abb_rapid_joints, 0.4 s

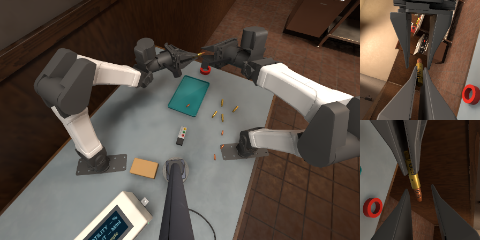R joints 9 -26 137 -1 72 86, 404 -151 231, 83 45 -32, 31 11 94, 30. L joints 38 18 118 -47 58 102, 385 -113 230, 35 -94 0, -18 -7 -98, 9. Camera -96 -6 626, 47 -5 -88, -10 -99 0
T_ROB_R: MoveAbsJ [8.6,-25.8,137.0,-1.2,71.6,86.2], vmax, fine, tool0;
T_ROB_R: g_MoveTo 29.6;
T_ROB_L: MoveAbsJ [37.9,18.0,118.3,-46.7,58.4,101.6], vmax, fine, tool0;
T_ROB_L: g_MoveTo 8.6;

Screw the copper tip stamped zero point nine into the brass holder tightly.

T_ROB_R: MoveAbsJ [8.6,-26.4,139.3,-5.1,71.5,86.9], vmax, fine, tool0;
T_ROB_L: MoveAbsJ [38.0,19.4,119.7,-49.8,58.9,116.1], vmax, fine, tool0;
T_ROB_L: g_MoveTo 0.0;
